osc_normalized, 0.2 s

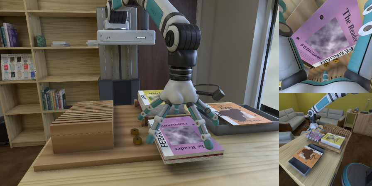R 754 171 64, 0 -1 -100, 4 -100 1, 158, tips 0 -117 127, 112 -36 129, 69 94 130, -70 96 128, -111 -36 129. Base. Camera 1215 17 303, -96 10 -26, 10 99 -1

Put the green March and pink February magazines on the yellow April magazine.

[0.005, 0.003, -0.088, 0.009, -0.001, 0.001, -1.00, 0.000, 0.000, 0.000, 0.000, 0.000, 0.000, 0.000, 0.000, 0.000, 0.000, 0.000, 0.000, 0.000, 0.000, 0.000, 0.000, 0.000, 0.000]
